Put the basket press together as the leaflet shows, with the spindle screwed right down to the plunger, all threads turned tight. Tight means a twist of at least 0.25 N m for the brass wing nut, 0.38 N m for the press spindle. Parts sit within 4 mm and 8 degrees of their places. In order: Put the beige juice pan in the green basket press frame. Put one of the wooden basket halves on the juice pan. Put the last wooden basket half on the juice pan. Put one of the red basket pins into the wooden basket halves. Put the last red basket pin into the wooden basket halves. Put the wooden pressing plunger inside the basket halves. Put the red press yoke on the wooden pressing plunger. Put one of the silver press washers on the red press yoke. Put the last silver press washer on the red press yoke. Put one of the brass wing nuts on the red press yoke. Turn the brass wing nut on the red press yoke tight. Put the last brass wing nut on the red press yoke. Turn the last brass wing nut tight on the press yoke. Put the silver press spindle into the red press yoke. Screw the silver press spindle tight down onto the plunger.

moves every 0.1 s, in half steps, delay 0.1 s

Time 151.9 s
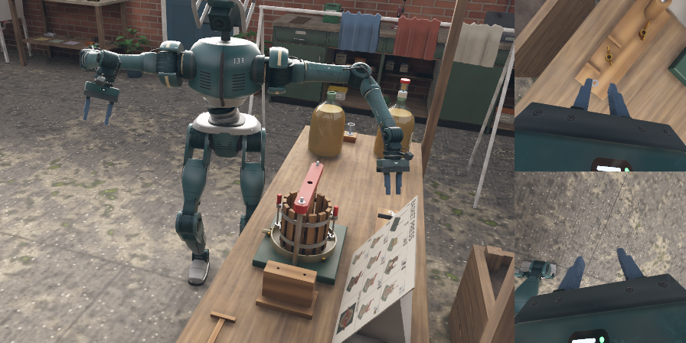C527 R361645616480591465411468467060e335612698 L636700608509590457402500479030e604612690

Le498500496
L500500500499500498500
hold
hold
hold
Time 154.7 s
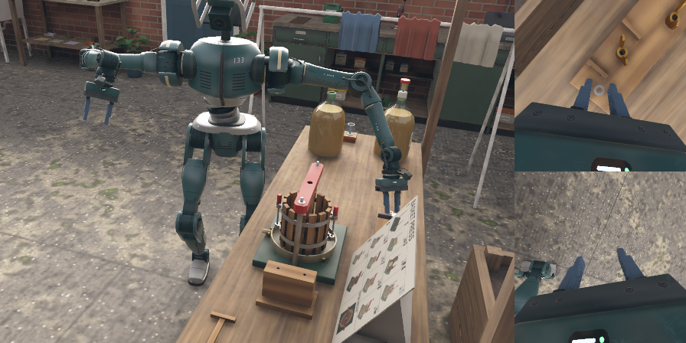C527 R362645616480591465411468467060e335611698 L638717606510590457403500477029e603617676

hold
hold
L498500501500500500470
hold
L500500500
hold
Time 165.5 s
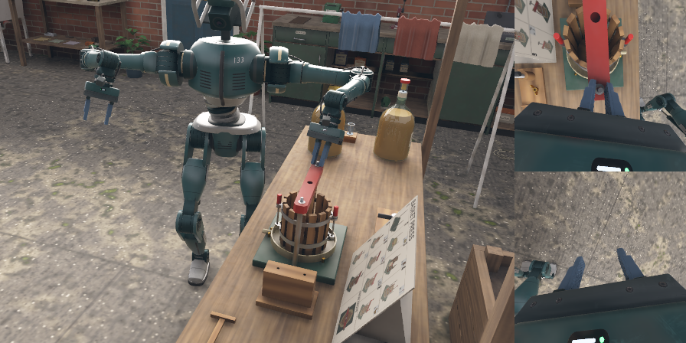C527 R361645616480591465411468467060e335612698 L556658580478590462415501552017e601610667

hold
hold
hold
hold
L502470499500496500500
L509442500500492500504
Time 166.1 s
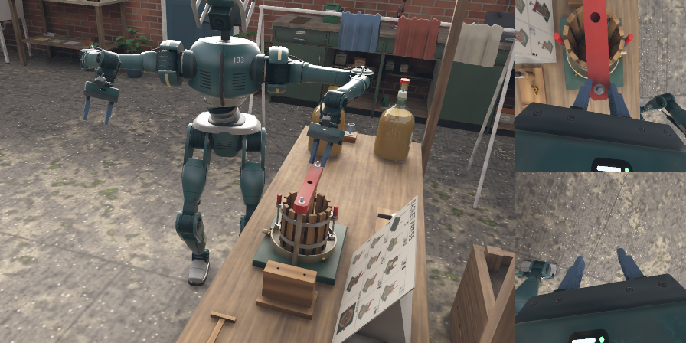C527 R361645616480591465411468467060e335612698 L556658580478590462415501552030e601610667

L541450503500482500500
L578480506502470499500
L595516509502464499500
L597540510500464500500
L595552511500466500500
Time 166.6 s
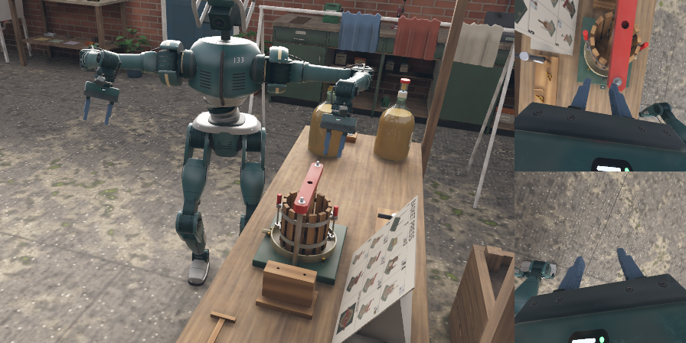C527 R361645616480591465411468467060e335612698 L570650581486590459406500533034e602609673

L595558511500466500500
L594560512500464500500
L591560511500464500500
L591560511501464497500
L591562511501466497500
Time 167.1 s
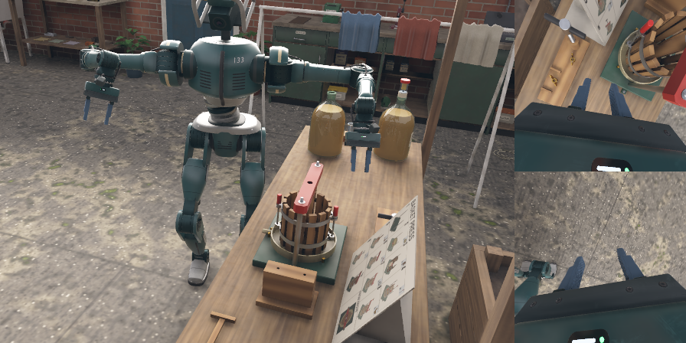C527 R361645616480591465411468467060e335612698 L596666584499590457400499500034e604611682

L591562511500466500500
L587564512500464500500
L585566511500464500500
L582572511500466500500
L575578509500466500500
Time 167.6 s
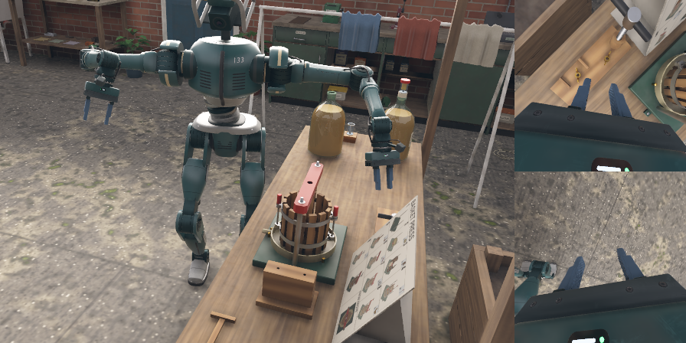C527 R361645616480591465411468467060e335612698 L621683587514591460406500467034e604612680

L564578510501466497500
L541564507501474497500e493512461
L517548503500482500500
L506522499
L501508502
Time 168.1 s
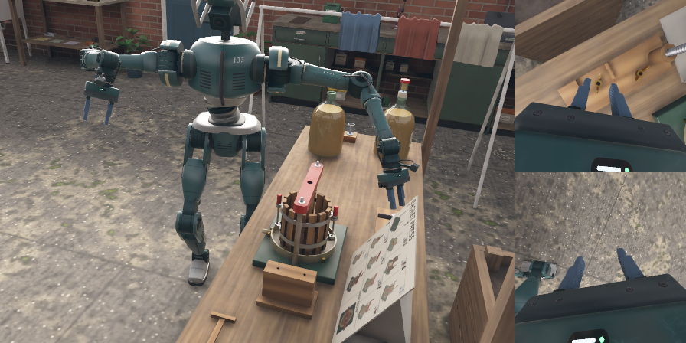C527 R361645616480591465411468467060e335612698 L635702589524591465418500443034e602616671

hold
hold
hold
L497526499499498498500
L496550500
L497558499500498500500
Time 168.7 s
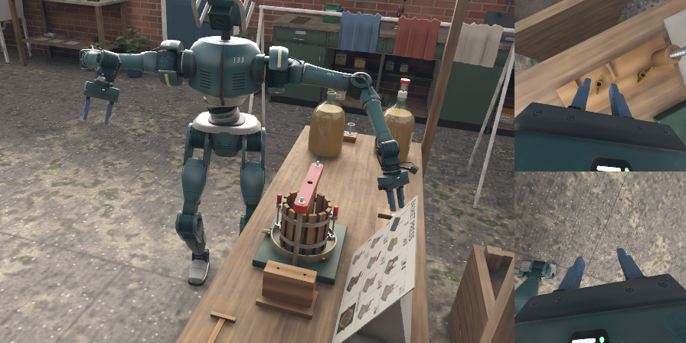C527 R361645616480591465411468467060e335612698 L635704590524591466418500442034e601617670

L500550500
L498538501
L498524501
hold
hold
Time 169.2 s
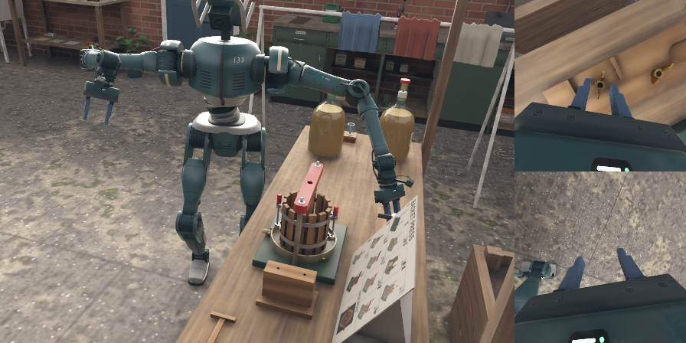C527 R361645616480591465411468467060e335612698 L635717590525591466419500441034e599622664

hold
L500500500500500500466
hold
hold
hold
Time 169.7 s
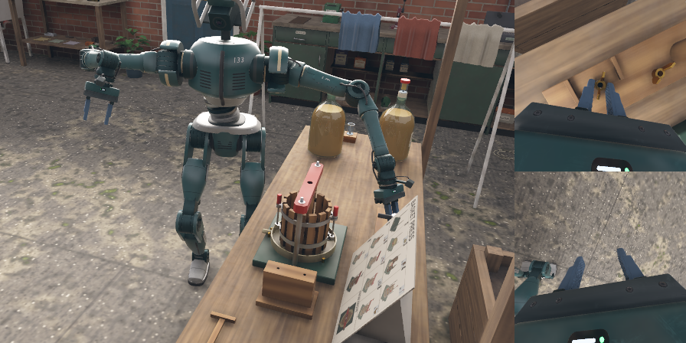C527 R361645616480591465411468467060e335612698 L635717590525591466419500441019e599622664

hold
hold
L502490499
L502470499
L500462500
L500472500
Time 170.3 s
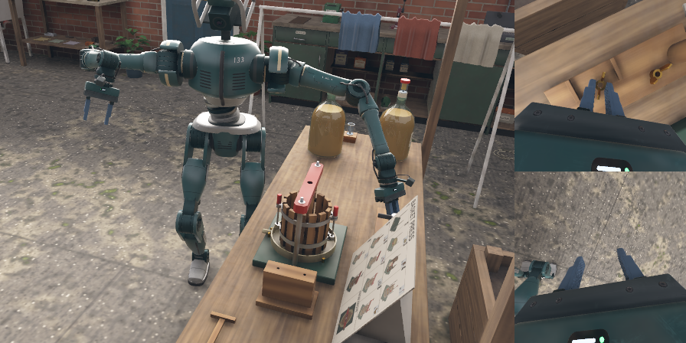C527 R361645616480591465411468467060e335612698 L635714589525591466419500442018e599621665

L499484498
hold
hold
hold
L479480498500508500500
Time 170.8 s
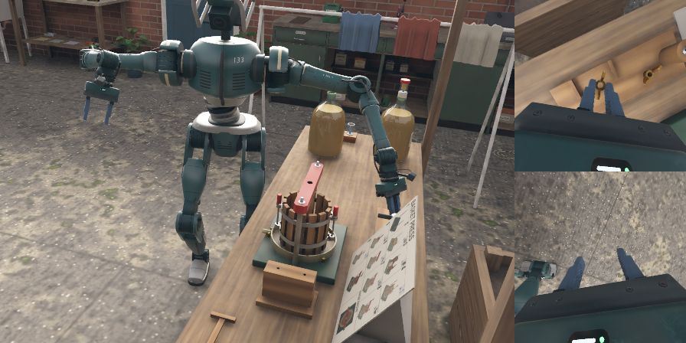C527 R361645616480591465411468467060e335612698 L635710589525591466419500441018e600619667

L457458498500516500500
L441440496500520500500
L431434494500524500500
L429430493500526500500
L427428494501528502500
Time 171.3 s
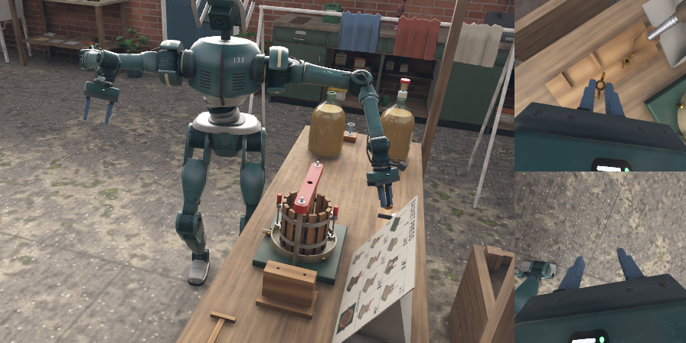C527 R361645616480591465411468467060e335612698 L623698589520590462411501454018e603614675

L427430494501528502500
L427432494501526502500
L425430495500526500500
L425428495500526500500
L427428494501526502500
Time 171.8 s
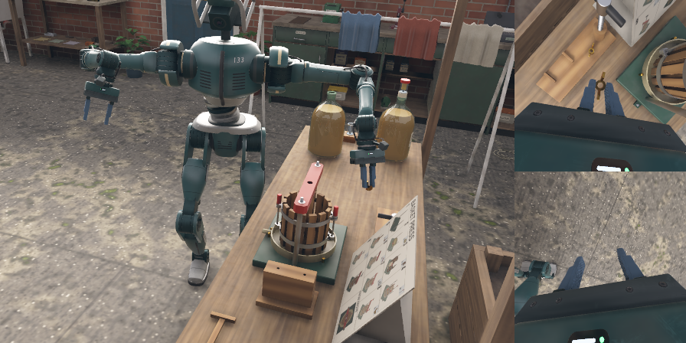C527 R361645616480591465411468467060e335612698 L602679587510591459402501478018e604611682

L427430494501526502500
L427432494500526500500
L425430495500528500500
L425432495501528502500
L423436496501526502500
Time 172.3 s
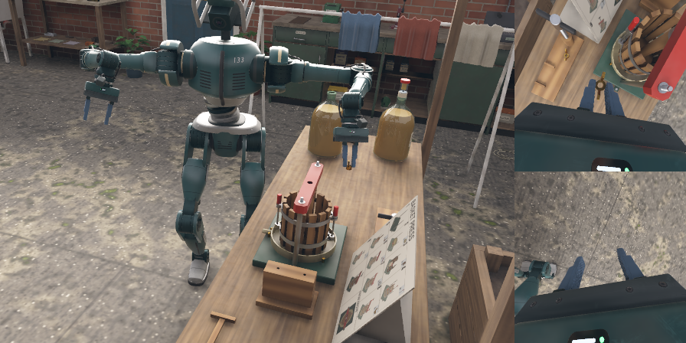C527 R361645616480591465411468467060e335612698 L582659586499591457400501503018e604610681

L421444495500524500500
L421458497500524500500
Re499500498 L442486498500520500500e495490474
L469514499500514500500
L488516499
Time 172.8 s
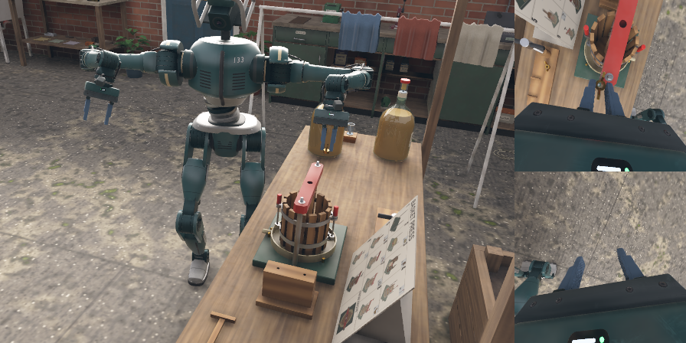C527 R361645616480592465411468467060e335612698 L562647585490591459403501525018e602609672

hold
hold
hold
hold
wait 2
L486506489
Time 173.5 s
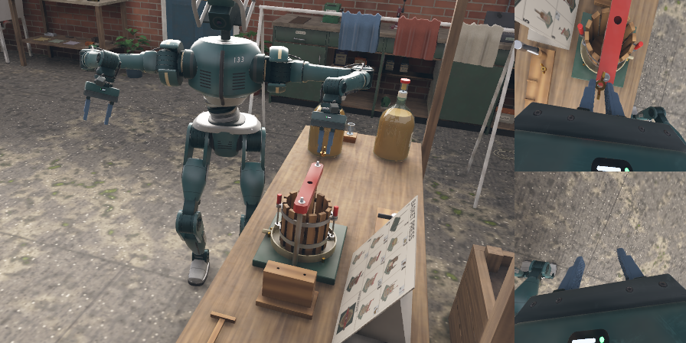C527 R361645616480591465411468467060e335612698 L561649585489591459404501528018e602608672

L475510479501500502500
L478512481
L490510492
L497506499
hold
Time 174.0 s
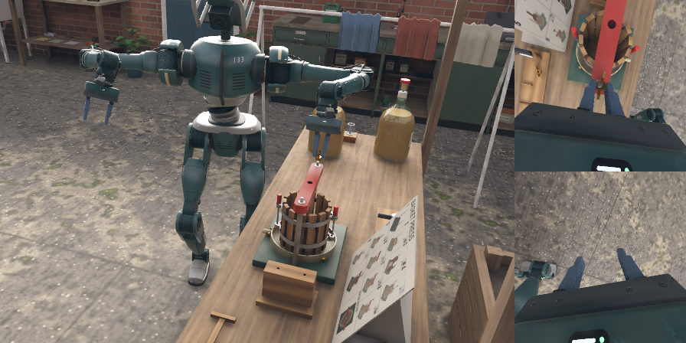C527 R361645616480591465411468467060e335612698 L557652581488591460404500528018e601609667

L500500500
hold
L500500500
L500504500
L500508500
L500510500
L500512500
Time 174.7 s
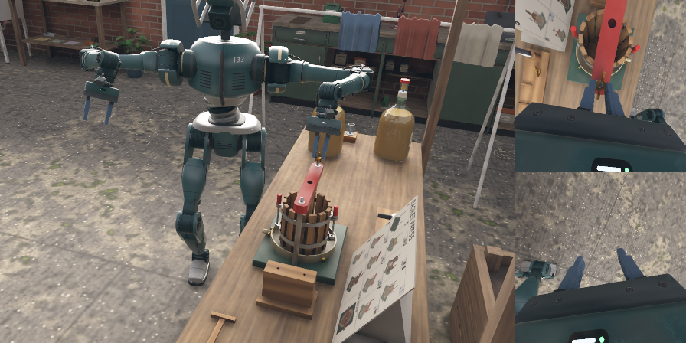C527 R361645616480591465411468467060e335612698 L557652581488591460404500528018e601609667

L500512500
L500512500
L500510500
L500510500
L500514500
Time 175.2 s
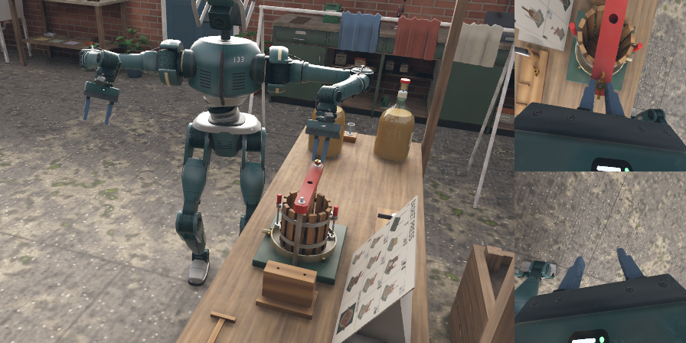C527 R361645616480591465411468467060e335612698 L557655581488591459404500528018e601609668

L500500500500500500500
hold
L500500500502500499500
hold
hold
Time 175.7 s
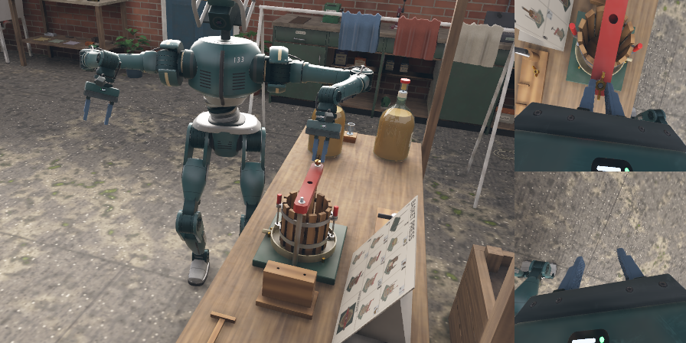C527 R361645616480592465411468467060e335612698 L557655581488591459404500528018e601609668

hold
L500502500500500500540
hold
hold
hold
hold
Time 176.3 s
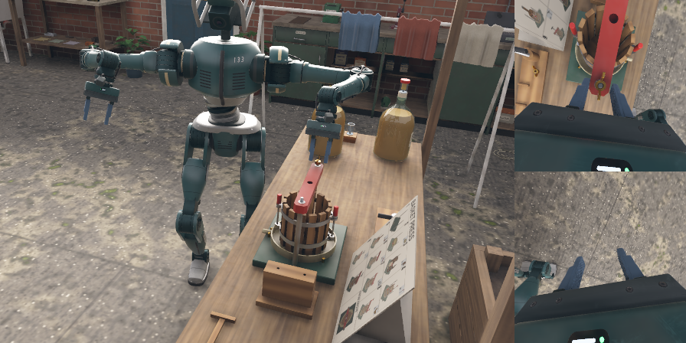C527 R361645616480591465411468467060e335612698 L557656581488591459404500528043e601609668

hold
L500498500502500499500
L513496505511500495500
L533490514524500491500
L543490517534500488500
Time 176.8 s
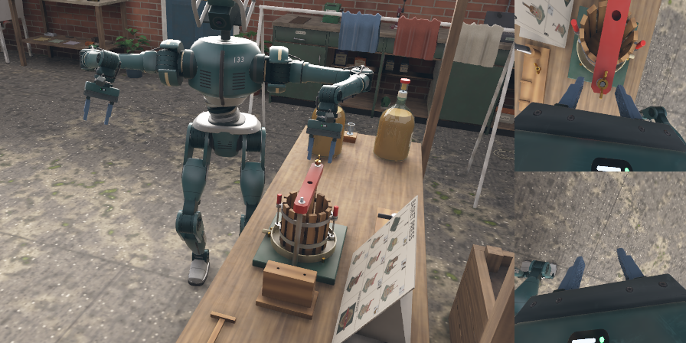C527 R361645616480591465411468467060e335612698 L559655582490593465404500528058e601609667

L547494516537500489500
L546498499536500488500
L540500477536498488500
L525500460526496490500
L506502451511496495500
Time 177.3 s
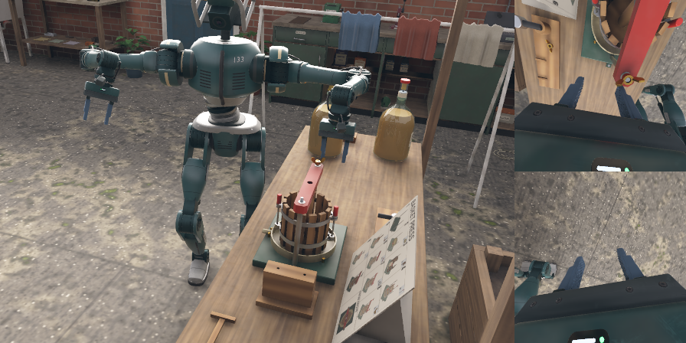C527 R361645616480591465411468467060e335612698 L570654581499600498404499528058e596607655

L485502454501496497500
L469502461499494498500
L459500484500494500500
L457500507498494501500
L466500527498494501500
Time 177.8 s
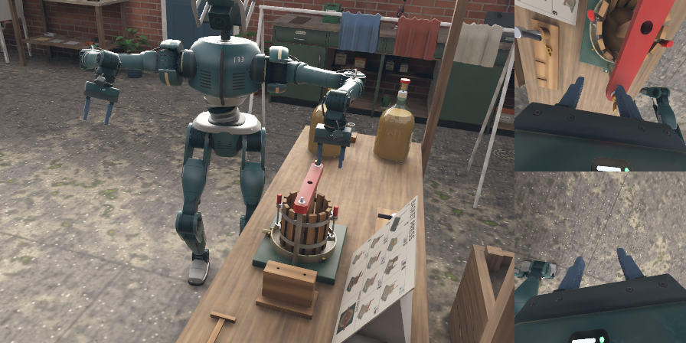C527 R361645616480592465411468467060e335612698 L565654573500600501403500524057e588607643

L476500544500494500500
L496500553500494500500
L518500553500494500500
L536500539501494502500
L545500517501494502500
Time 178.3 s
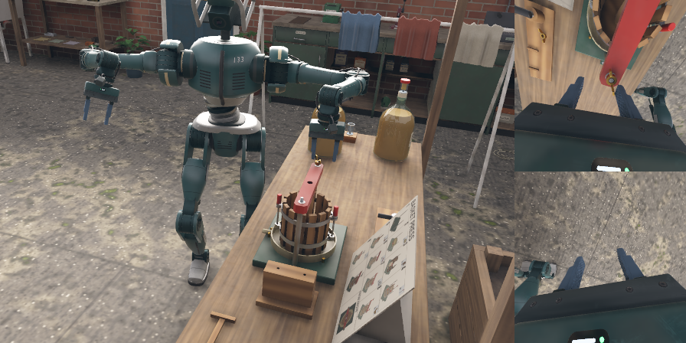C527 R361645616480592465411468467060e335612698 L562654585501600500402501518058e593608650

L542500491502494499500e503494505
L538502472501494497500e493490490
L519502456499494498500
L498500448500494500500
L479500455500494500500
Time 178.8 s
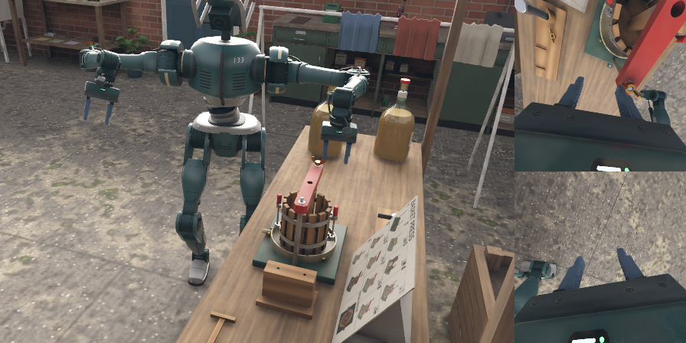C527 R361645616480591465411468467060e335612698 L570655579500600501401500512058e594607651

L463500468
L457500493497494499500
L459500517497494499500
L470500536500494500500
L483500550501494502500
